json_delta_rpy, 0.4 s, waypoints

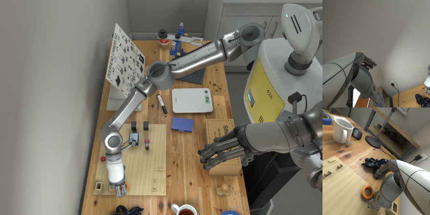R 674 80 71, 0 0 -100, 6 100 0, 72, tips 11 7 134, 25 96 136, 7 95 135, -11 44 71. L 384 289 658, 49 3 -87, -87 -1 -49, 104, tips 9 10 133, 25 -112 135, 6 -113 135, -11 -113 131. Base. Camera 571 541 1229, -9 -58 -81, -99 16 0

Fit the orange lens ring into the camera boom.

{"right": {"position": {"x": -0.3, "y": 1.2, "z": -7.7}, "rotation": {"roll": 0.0, "pitch": 0.1, "yaw": 0.0}, "grip": 0.64, "thumb": {"thumb_x": 1.0, "thumb_y": 4.0, "thumb_z": 0.0}, "index": {"index_x": 0.0, "index_y": -4.0, "index_z": 0.0}, "middle": {"middle_x": 0.0, "middle_y": -5.0, "middle_z": 0.0}, "ring": {"ring_x": 0.0, "ring_y": 0.0, "ring_z": 0.4}}, "left": {"position": {"x": 0.5, "y": 0.9, "z": -0.1}}}
